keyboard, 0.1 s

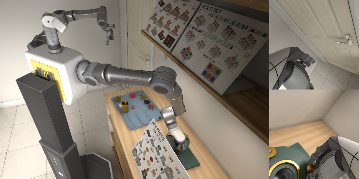R 277 964 722, 0 100 0, 60 0 -80, 20, tips 15 31 135, 26 68 136, 7 66 136, -11 43 71. L -206 595 1514, 0 100 0, -16 0 -99, 104, tips 9 10 133, 25 -112 135, 6 -113 135, -11 -113 131. Base. Camera 1083, 0 59 81, 100 -1 0

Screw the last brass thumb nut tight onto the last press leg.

R> e9 x16 thumb 1 11 -3 index -1 -6 -2 middle 0 -2 -1 ring 0 0 -1
